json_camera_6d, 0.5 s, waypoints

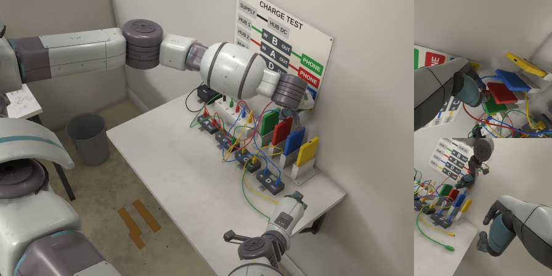R 238 220 1069, 35 23 91, 51 -86 2, 10, tips 24 36 133, 26 80 135, 9 54 92. L 267 -82 1283, -30 29 91, -85 35 -40, 0, tips 26 -45 153, 25 -72 155, 9 -55 84. Base. Camera 1882, 0 -69 -73
{"right": {"position": [0.238, 0.220, 1.069], "rotation": [-0.784, -0.455, 0.421, 0.510, -0.860, 0.022], "gripper": 0.010, "thumb": [0.024, 0.036, 0.133], "index": [0.026, 0.080, 0.135], "middle": [0.009, 0.054, 0.092]}, "left": {"position": [0.267, -0.082, 1.283], "rotation": [0.429, 0.891, -0.147, -0.851, 0.345, -0.395], "gripper": 0.000, "thumb": [0.026, -0.045, 0.153], "index": [0.025, -0.072, 0.155], "middle": [0.009, -0.055, 0.084]}, "base": [0.000, 0.000, 0.000]}

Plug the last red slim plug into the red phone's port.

{"right": {"position": [0.239, 0.220, 1.070], "rotation": [-0.780, -0.466, 0.417, 0.521, -0.853, 0.022], "gripper": 0.011, "thumb": [0.024, 0.036, 0.133], "index": [0.026, 0.080, 0.135], "middle": [0.009, 0.054, 0.093]}, "left": {"position": [0.266, -0.077, 1.288], "rotation": [0.442, 0.885, -0.146, -0.841, 0.353, -0.410], "gripper": 0.000, "thumb": [0.028, -0.060, 0.148], "index": [0.027, -0.056, 0.149], "middle": [0.009, -0.055, 0.084]}, "base": [-0.001, 0.000, 0.000]}
